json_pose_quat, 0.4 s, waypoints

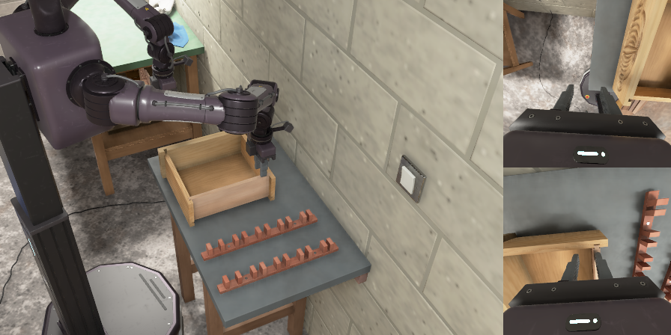R 510 -251 114, -1 -1 -100, -22 -98 2, 30. L 399 122 195, 0 0 -100, -22 -98 0, 50. Base. Camera -290 -1264 1286, 45 59 -67, 80 -60 0
{"right": {"position": [0.510, -0.251, 0.114], "rotation": [0.008, 0.994, -0.110, -0.005], "gripper": 0.030}, "left": {"position": [0.399, 0.122, 0.195], "rotation": [0.001, -0.994, 0.111, 0.001], "gripper": 0.050}, "base": [0.000, 0.000, 0.000]}

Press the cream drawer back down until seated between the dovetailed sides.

{"right": {"position": [0.486, -0.261, 0.165], "rotation": [-0.001, 0.994, -0.110, -0.003]}, "left": {"position": [0.398, 0.122, 0.196], "rotation": [-0.002, -0.994, 0.112, 0.001]}, "base": [0.000, 0.000, 0.001]}
